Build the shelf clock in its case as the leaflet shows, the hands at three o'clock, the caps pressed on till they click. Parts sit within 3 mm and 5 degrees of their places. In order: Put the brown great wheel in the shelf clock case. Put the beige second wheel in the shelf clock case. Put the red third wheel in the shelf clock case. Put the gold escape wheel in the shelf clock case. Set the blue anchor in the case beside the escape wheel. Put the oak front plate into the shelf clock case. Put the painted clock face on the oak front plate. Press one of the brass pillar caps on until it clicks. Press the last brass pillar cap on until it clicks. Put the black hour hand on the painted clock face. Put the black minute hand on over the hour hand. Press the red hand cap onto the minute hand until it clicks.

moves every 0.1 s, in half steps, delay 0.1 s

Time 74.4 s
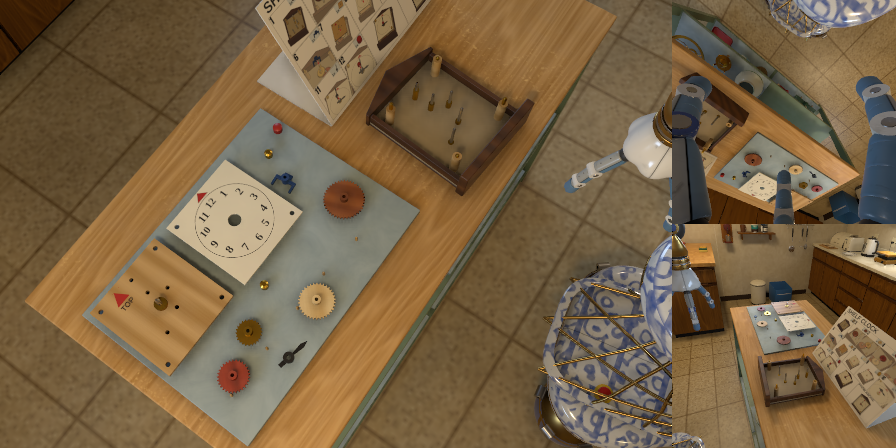C569 R599721348499600500457500410142t500418647i571541647m429541647e677650324

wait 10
Rt500506500i495497500m505497500
Rt500512500i490494500m510494500
R500498500t500511500i490494500m510494500
Rt500509499i491495499m509495499
Rt500506500i491495500m509495500
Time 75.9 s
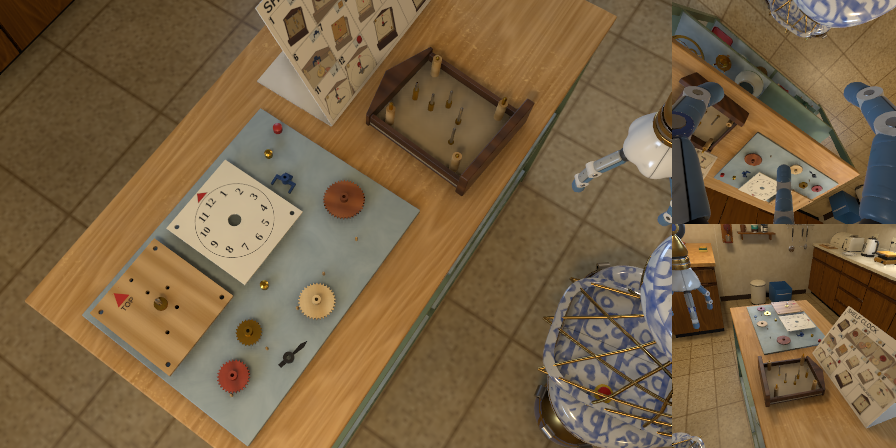C569 R599721348499600500457500410120t500431647i559534647m441534647e677650324

Rt500505500i490495500m510495500
Rt500506500i490494500m510494500
Rt500507500i490494500m510494500
Rt500508500i490494500m510494500
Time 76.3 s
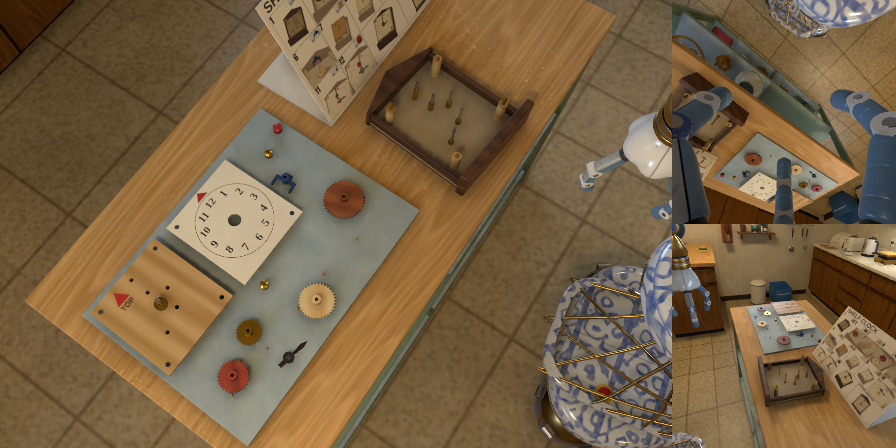C569 R599721348499600500457500410096t500439647i547527647m453527647e677650324

Rt500508500i490494498m510494498
Rt500508500i490494494m510494494
Rt500508500i490494490m510494490
Rt500508500i489494488m511494488
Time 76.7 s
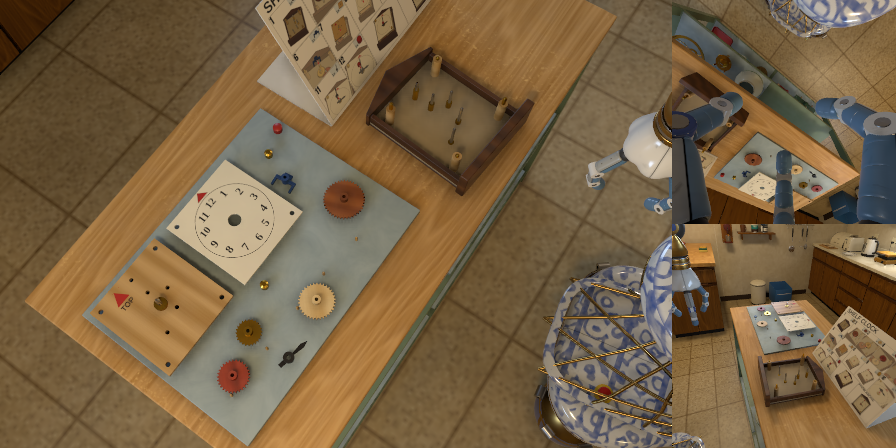C569 R599721348499600500457500410069t500450647i533519641m467519641e677650324

Rt500511495i490494492m510494492
Rt500512490i491495496m509495496
Rt500511488i493496499m507496499
Rt500512491
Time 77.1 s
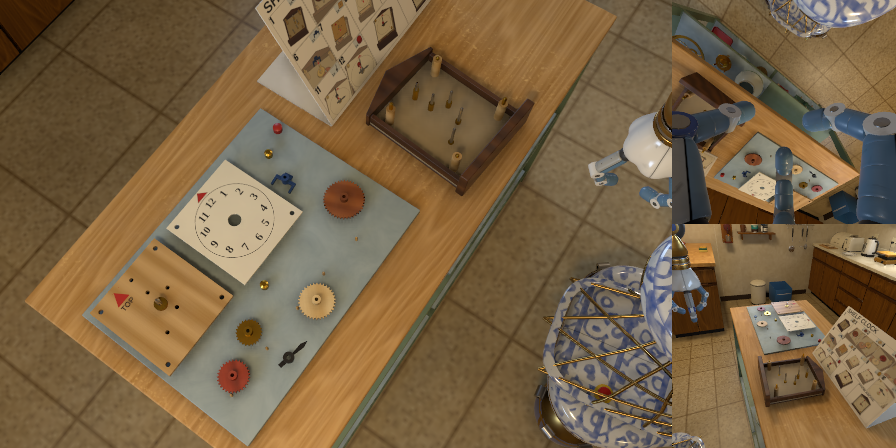C569 R599721348499600500457500410041t500465637i522513633m478513633e677650324

Rt500509496
Rt500507498
Rt500505499
Rt500505500
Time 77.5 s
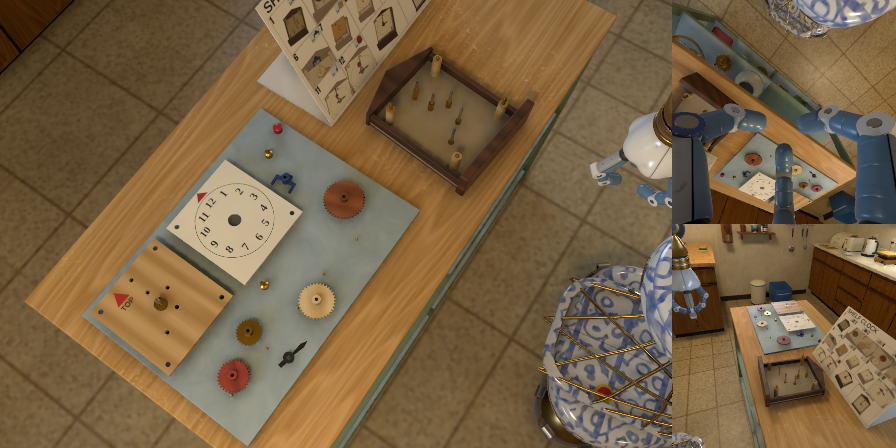C569 R599721348499600500457500410031t500475633i520511633m480511633e677650324

Rt500503500
hold
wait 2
B503504499
B508511497
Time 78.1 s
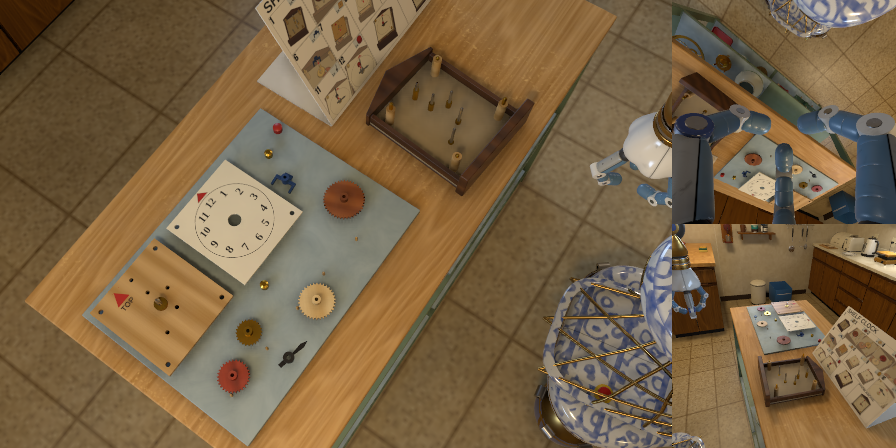C569 R599721348499600500457500410029t500478633i520511633m480511633e677650323

B514518495
B519525493
B524531492
B528537490
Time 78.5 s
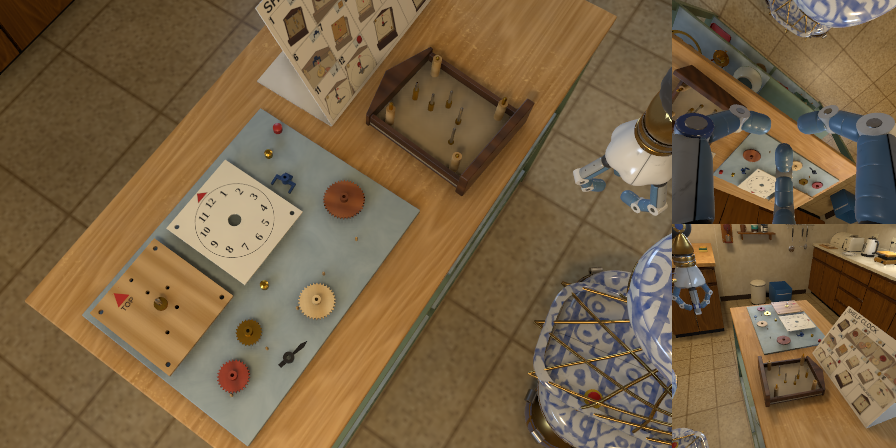C569 R590721344499600500456500410029t500478633i520511633m480511633e665650318

B532542488
B535546487
B538549487
B540552486
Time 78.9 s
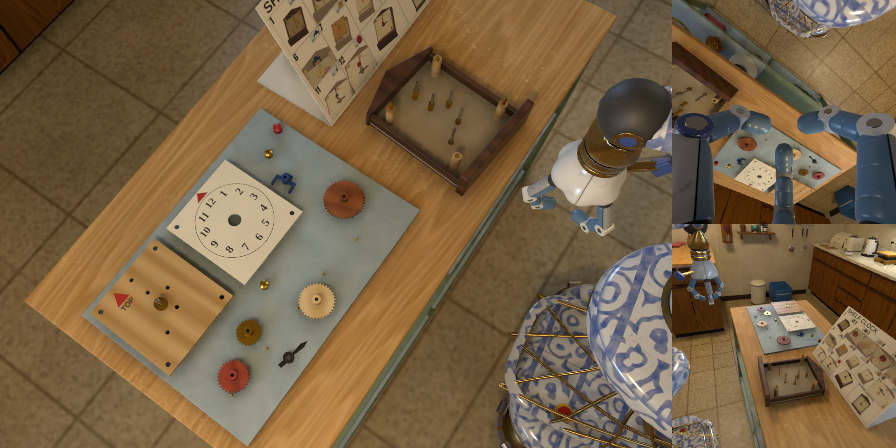C569 R569721337499600500453500412029t500478633i520511633m480511633e643650307

B542554485
B542555485
B542555485
B541553486
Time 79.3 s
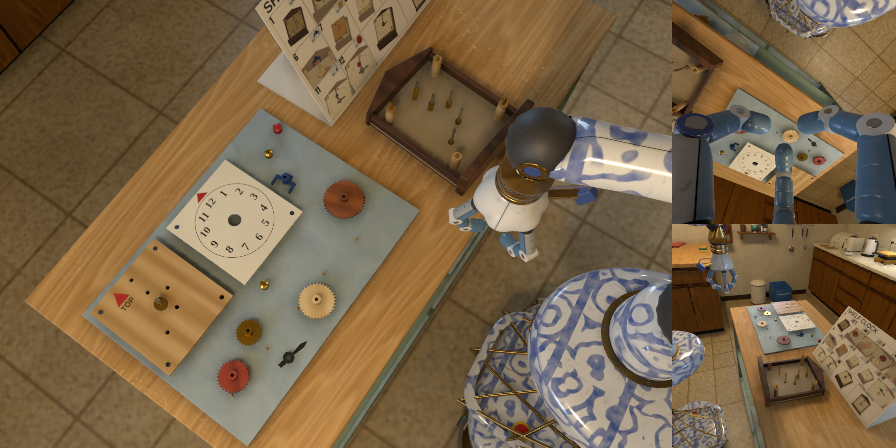C569 R543721328499600500449500414029t500478633i520511633m480511633e615650295

B539551486
R502500501 B537548487
B533544488
B529538489
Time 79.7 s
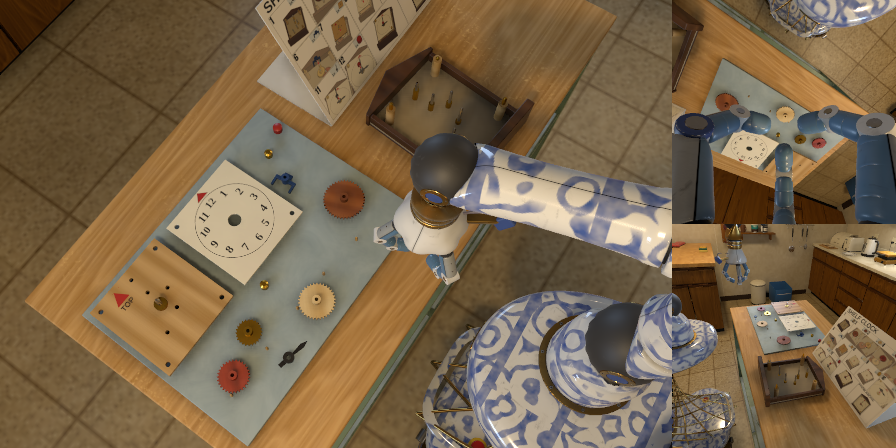C569 R519721322499600500445500416029t500478633i520511633m480511633e591650286

B525533491
B521527493
B516521495
B510513496
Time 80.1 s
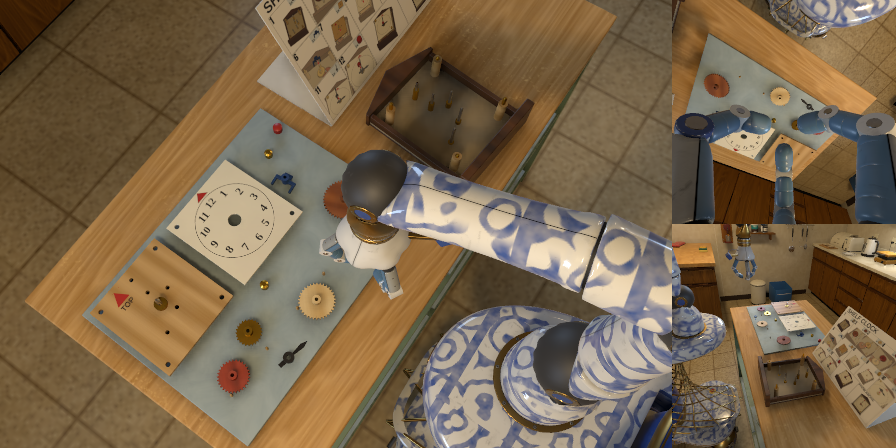C569 R504721318499600500443500418029t500478633i520511633m480511633e576650282

B504506498
hold
hold
hold
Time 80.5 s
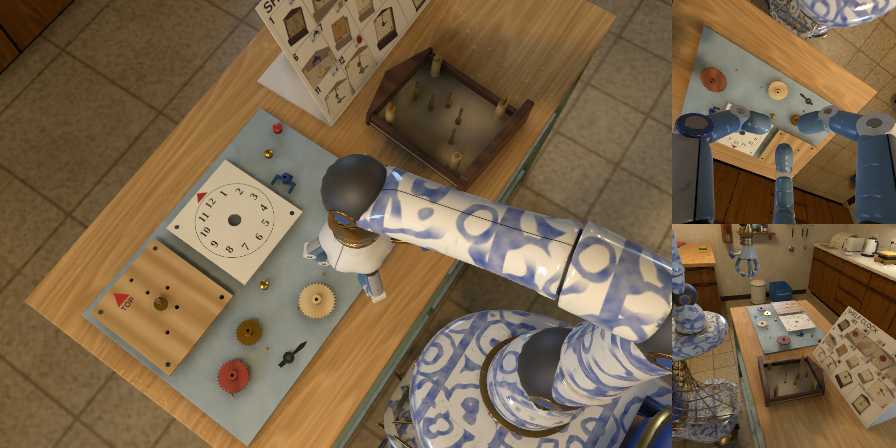C569 R502721318499600500443500418029t500478633i520511633m480511633e575650281

R498514514500508500500
R497528531500516500500
R494544550500522500500
R493556563500530500500
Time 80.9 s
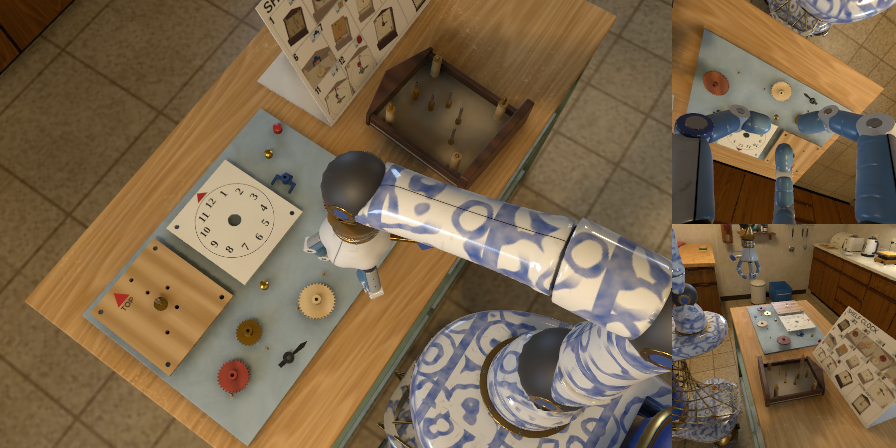C569 R501725322499600500436500423029t500478633i520511633m480511633e571650283

R493562569500534500500
R494566571500534500500
R492566573502534501500
R492564573502536501500
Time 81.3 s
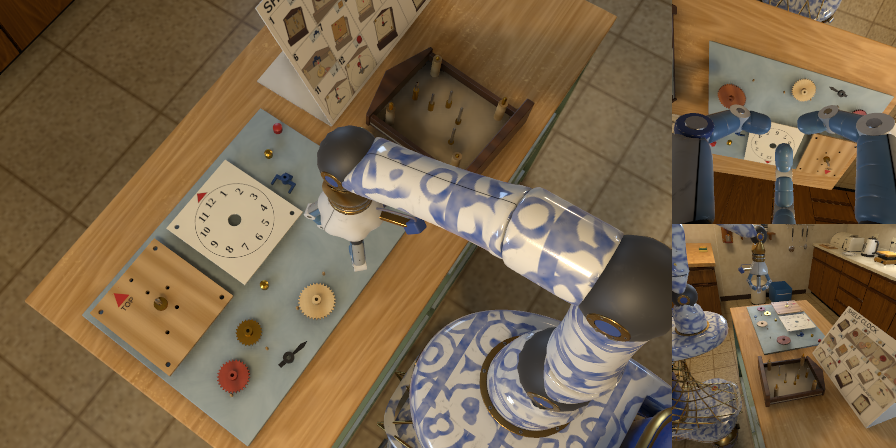C569 R500739338500600499419499441029t500478633i520511633m480511633e559651292

R491564572502536501500
R492566573502534501500
R492566570502534501500
R492564567502536501500
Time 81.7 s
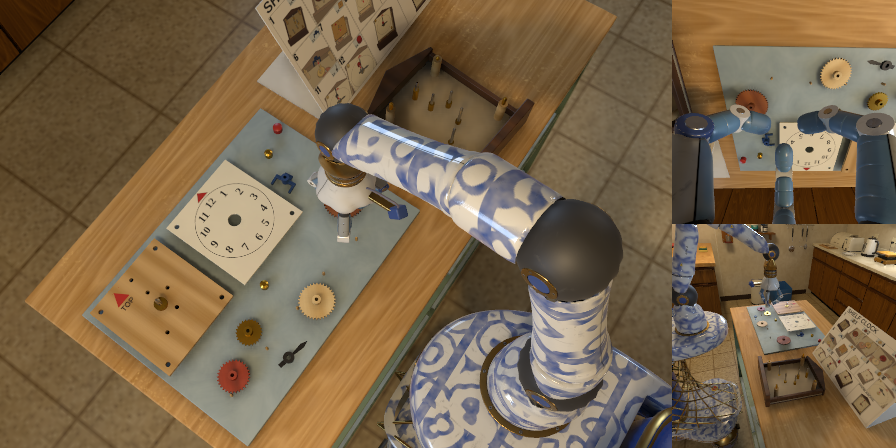C569 R499754354500600499406499465029t500478633i520511633m480511633e548656303

R493562560502536501500
R495562554502534501500
R496564547502528501500
R496566541503520500500
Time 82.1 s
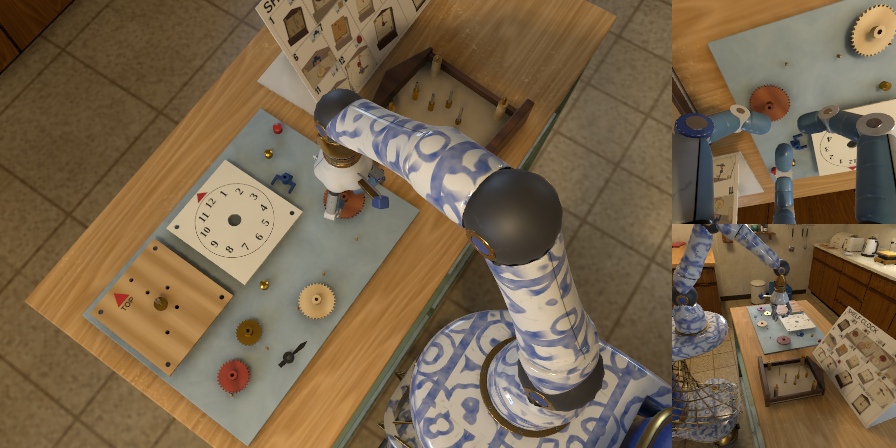C569 R497768366499600499401499490029t500478633i520511633m480511633e538662313

R495574533503510500500
R496578526502504501500
R498564514
R499544504
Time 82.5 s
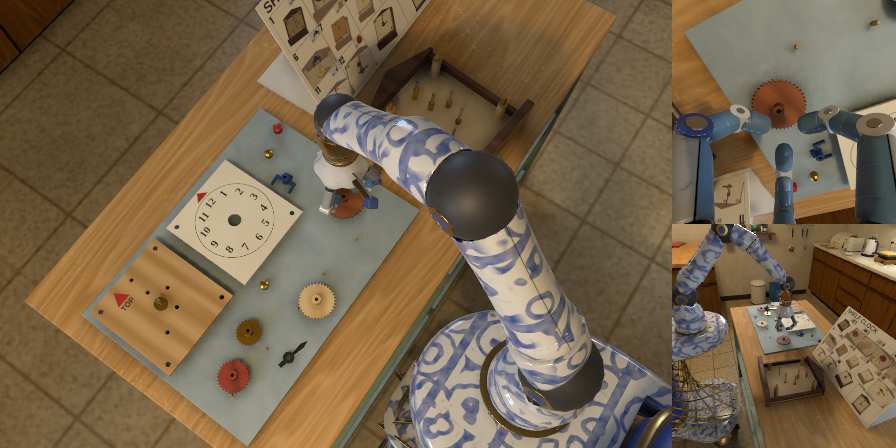C569 R497784373500600499400500497029t500478633i520511633m480511633e531670322

R500522497
hold
hold
hold
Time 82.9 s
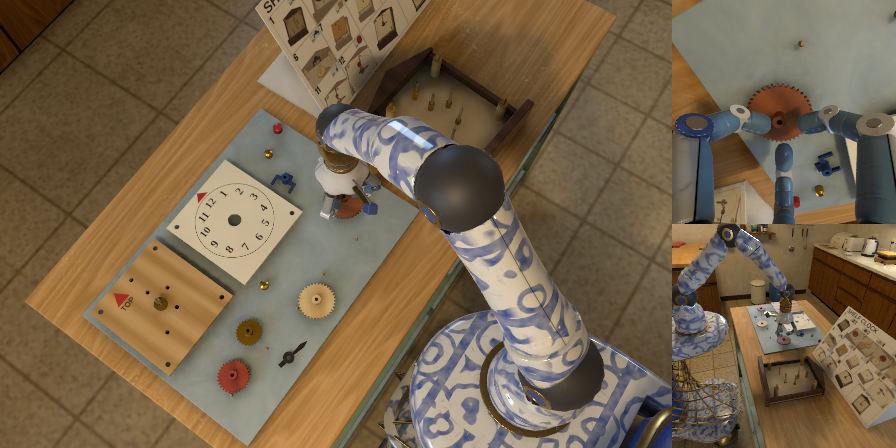C569 R497788373499600500400499497029t500478633i520511633m480511633e531671323

hold
hold
R502510507
R502520513502500501500
R502522510
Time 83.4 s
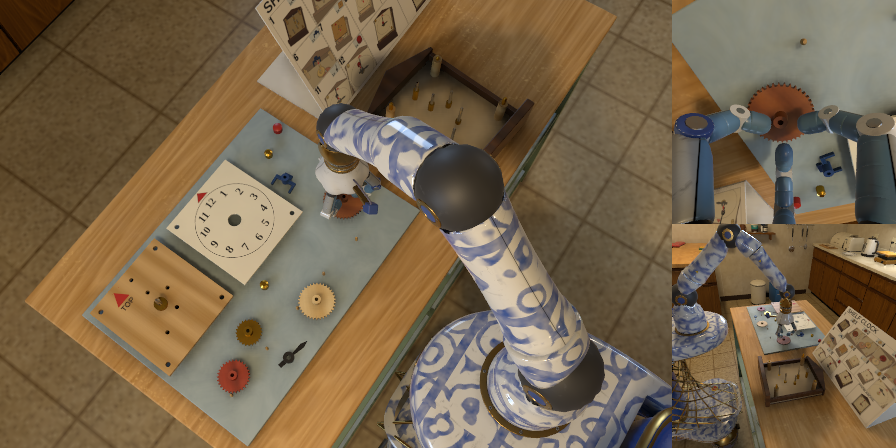C569 R497790374499600500400499497029t500478633i520511633m480511633e530673324

R503522503
R500522500
R500518500
R500510500
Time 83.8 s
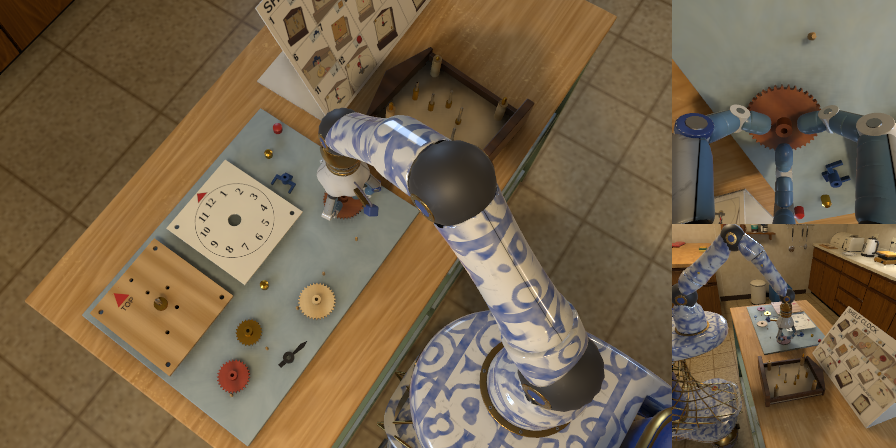C569 R497795375499600500400499497029t500478633i520511633m480511633e529675326

hold
hold
Rt500502500i497498500m503498500
R500500500t500504500i495497500m505497500
Rt500504500
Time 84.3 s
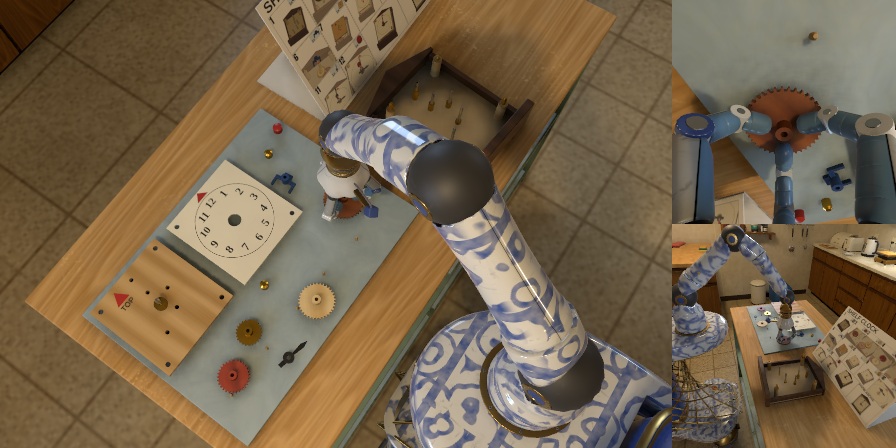C569 R497795375499600500400499497024t500480633i517510633m483510633e529675326

Rt500504500i495497500m505497500
Rt500504500i495497500m505497500
Rt500504500i495497500m505497500
Rt500504500i495497500m505497500
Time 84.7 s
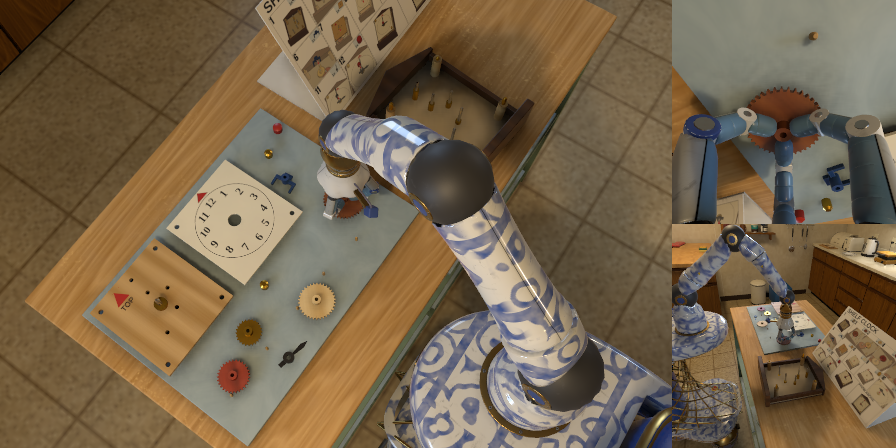C569 R497796375499600500400499497013t500484633i512507633m488507633e529675326

Rt500500499i498499498m502499498
Rt500502497i494497495m505497495
Rt500505495i491495492m508495492
Rt500506496m509495494
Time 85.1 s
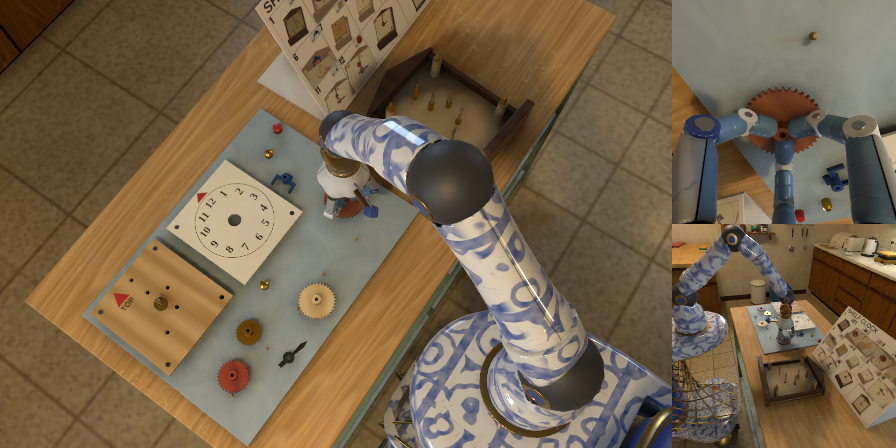C569 R497796375499600500400499497011t500485632i511506632m489506632e529675326

Rm508496495
hold
hold
R500490500
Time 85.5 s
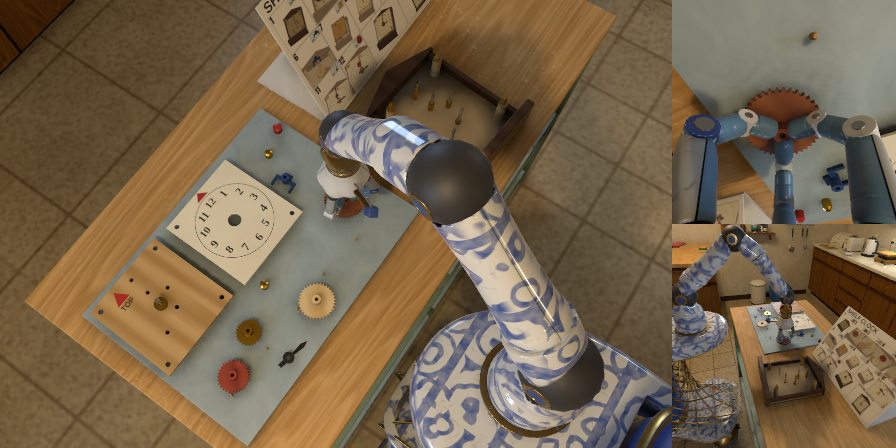C569 R497796375499600500400499497010t500485631i511506632m489506632e529675326

R500478500
R500462500
R502446501
R515428510
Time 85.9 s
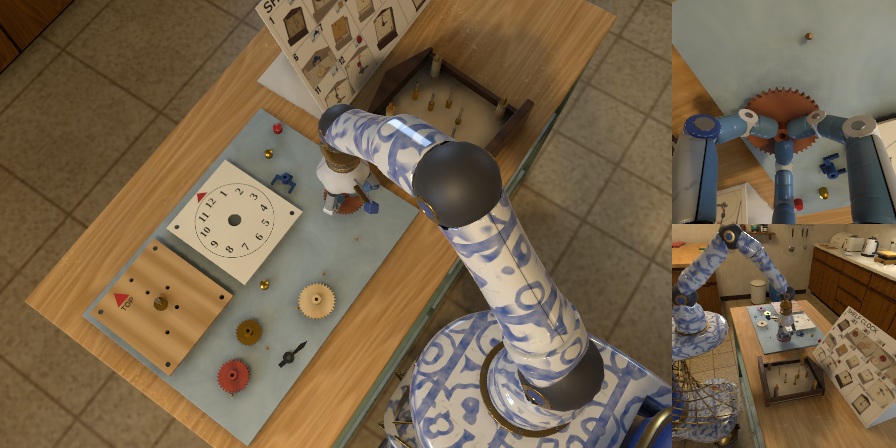C569 R497788375499600501400499497010t500485631i511506632m489506632e531671323

R533420520
R555434534
R574454546
R584474552
